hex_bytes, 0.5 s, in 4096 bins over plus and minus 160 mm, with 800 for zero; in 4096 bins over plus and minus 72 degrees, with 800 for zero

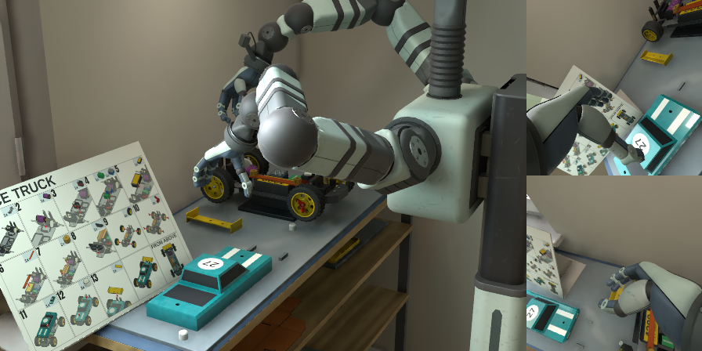R -77 480 1699, -9 71 -70, -72 43 54, 24, tips 12 21 105, 20 58 106, 5 57 105, -8 34 56. L -81 558 1447, 0 100 -1, 77 -1 -63, 81, tips 13 16 99, 17 -95 101, 4 -96 102, -11 -96 99. Base. Camera 772, 0 35 94, 100 1 0

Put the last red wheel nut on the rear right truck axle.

8157FB813800800800B398008008008008008008008008008008008007E6806806800800800000800800800800800800800800800800800800801727800
